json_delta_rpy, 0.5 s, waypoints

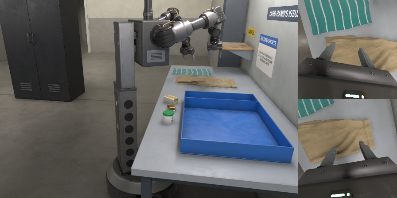R 624 85 1042, 28 24 -93, 81 -57 10, 70. L 513 301 991, 40 30 -87, 61 -79 0, 70. Base. Camera -434 -1537 1359, 29 90 -34, 95 -30 0

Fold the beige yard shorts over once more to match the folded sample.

{"right": {"position": {"x": -94.9, "y": 3.3, "z": -172.2}, "rotation": {"roll": -7.4, "pitch": 11.8, "yaw": 3.2}}, "left": {"position": {"x": 112.4, "y": -46.4, "z": -121.3}, "rotation": {"roll": -13.5, "pitch": 17.4, "yaw": 19.9}}}
